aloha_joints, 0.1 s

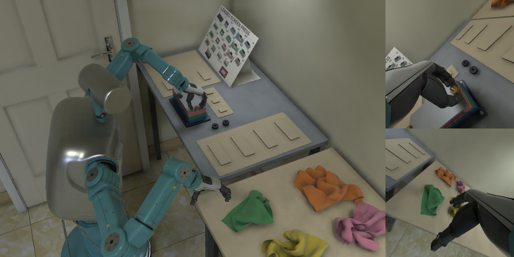R joints 140 84 -92 123 87 -86 39, 474 -370 194, 0 0 -100, 100 0 0, 96, tips 15 -12 123, 21 106 124, 4 106 125. L joints 131 56 -106 121 68 -78 78, 554 245 101, 0 0 -100, -98 -18 0, 34, tips 15 -23 124, 24 -72 125, 6 -71 125. Torso joints 156. Base. Camera 273 -1202 1318, 13 72 -68, 98 -20 -2
[2.285, 0.973, -1.858, 2.110, 1.184, -1.355, 1.368, 0.35, 0.015, -0.023, 0.124, 0.024, -0.072, 0.125, 0.006, -0.071, 0.125, 2.442, 1.464, -1.603, 2.140, 1.519, -1.500, 0.677, 1.00, 0.015, -0.012, 0.123, 0.021, 0.106, 0.124, 0.004, 0.106, 0.125, 0.156, 0.000, 0.000, 0.000]

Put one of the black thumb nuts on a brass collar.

[2.303, 0.971, -1.842, 2.100, 1.212, -1.371, 1.350, 0.36, 0.015, -0.023, 0.124, 0.023, -0.072, 0.125, 0.006, -0.072, 0.125, 2.442, 1.464, -1.603, 2.140, 1.519, -1.500, 0.677, 1.00, 0.015, -0.012, 0.123, 0.021, 0.106, 0.124, 0.004, 0.106, 0.125, 0.156, 0.000, 0.000, 0.000]
